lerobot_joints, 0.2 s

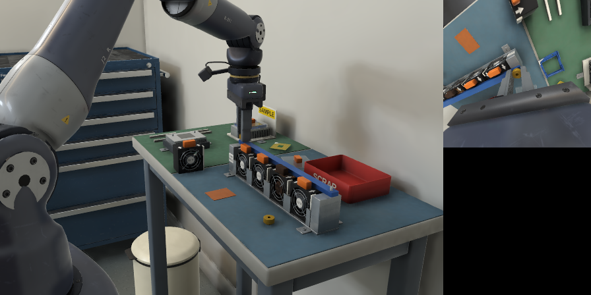R joints -12 50 58 0 71 -139, 619 115 88, 0 0 -100, 49 87 0, 18. Torso joints 478. Base. Camera -90 -528 382, 67 67 -32, 71 -71 0
{"j1.pos": -11.6, "j2.pos": 50.3, "j3.pos": 58.3, "j4.pos": -0.3, "j5.pos": 71.4, "j6.pos": -138.9, "grip.pos": 17, "t1.pos": 478.3, "forward.pos": 0.0, "left.pos": 0.0, "turn_left.pos": 0.0}

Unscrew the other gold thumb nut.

{"j1.pos": -11.7, "j2.pos": 50.1, "j3.pos": 58.4, "j4.pos": -0.3, "j5.pos": 71.5, "j6.pos": -158.8, "grip.pos": 9, "t1.pos": 478.2, "forward.pos": 0.0, "left.pos": 0.0, "turn_left.pos": 0.0}
